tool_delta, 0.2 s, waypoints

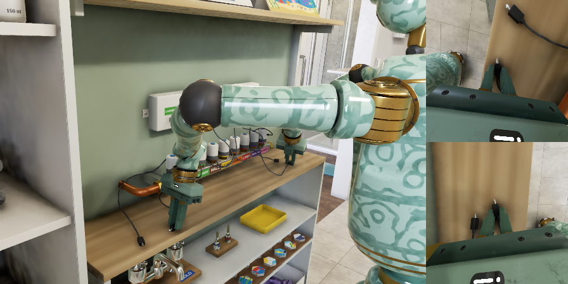R 344 498 1386, 13 90 41, 89 8 -45, 13. L -77 497 852, -14 98 -17, -76 0 65, 16. Base. Camera 515, 1 30 96, 100 -5 0

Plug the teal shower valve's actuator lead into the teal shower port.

R500500501500500500487 L498499501492521526499 B500500500
